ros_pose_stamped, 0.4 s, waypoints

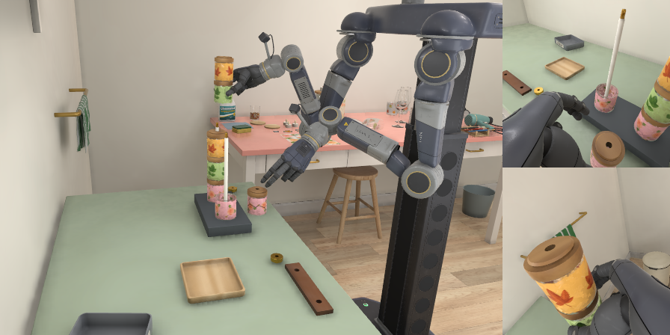R 522 -226 1131, 78 25 -58, 30 -95 0, 51, tips 16 13 125, 23 79 126, 7 79 125, -10 43 56, -22 42 51. L 433 9 921, 50 -35 -79, -57 -82 0, 82, tips 15 2 125, 24 -95 126, 7 -95 125, -10 -40 66, -22 -39 59. Base. Camera 838 1118 1344, -28 -91 -32, -96 28 3
right_pose: {position: {x: 0.5221, y: -0.2262, z: 1.1312}, orientation: {x: -0.878, y: -0.134, z: -0.455, w: 0.072}}
right_gripper: {position: 0.0507}
right_thumb: {thumb_x: 0.0157, thumb_y: 0.0134, thumb_z: 0.1245}
right_index: {index_x: 0.0232, index_y: 0.0789, index_z: 0.1255}
right_middle: {middle_x: 0.0066, middle_y: 0.0793, middle_z: 0.1250}
right_ring: {ring_x: -0.0104, ring_y: 0.0426, ring_z: 0.0556}
right_little: {little_x: -0.0219, little_y: 0.0417, little_z: 0.0507}
left_pose: {position: {x: 0.4330, y: 0.0089, z: 0.9214}, orientation: {x: 0.902, y: -0.284, z: 0.311, w: 0.099}}
left_gripper: {position: 0.0820}
left_thumb: {thumb_x: 0.0149, thumb_y: 0.0021, thumb_z: 0.1245}
left_index: {index_x: 0.0240, index_y: -0.0948, index_z: 0.1256}
left_middle: {middle_x: 0.0068, middle_y: -0.0949, middle_z: 0.1254}
left_ring: {ring_x: -0.0097, ring_y: -0.0404, ring_z: 0.0657}
left_little: {little_x: -0.0215, little_y: -0.0387, little_z: 0.0592}
base: {forward: 0.0000, left: 0.0000, turn_left: 0.000}

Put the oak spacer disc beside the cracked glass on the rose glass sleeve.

right_pose: {position: {x: 0.5218, y: -0.2262, z: 1.1318}, orientation: {x: -0.877, y: -0.134, z: -0.455, w: 0.072}}
right_gripper: {position: 0.0356}
right_thumb: {thumb_x: 0.0177, thumb_y: 0.0484, thumb_z: 0.1155}
right_index: {index_x: 0.0220, index_y: 0.0629, index_z: 0.1228}
right_middle: {middle_x: 0.0063, middle_y: 0.0611, middle_z: 0.1199}
right_ring: {ring_x: -0.0106, ring_y: 0.0429, ring_z: 0.0553}
right_little: {little_x: -0.0215, little_y: 0.0417, little_z: 0.0506}
left_pose: {position: {x: 0.4352, y: 0.0060, z: 0.9173}, orientation: {x: 0.902, y: -0.284, z: 0.311, w: 0.099}}
left_gripper: {position: 0.0815}
left_thumb: {thumb_x: 0.0150, thumb_y: 0.0020, thumb_z: 0.1245}
left_index: {index_x: 0.0239, index_y: -0.0950, index_z: 0.1256}
left_middle: {middle_x: 0.0067, middle_y: -0.0951, middle_z: 0.1254}
left_ring: {ring_x: -0.0097, ring_y: -0.0405, ring_z: 0.0659}
left_little: {little_x: -0.0208, little_y: -0.0389, little_z: 0.0591}
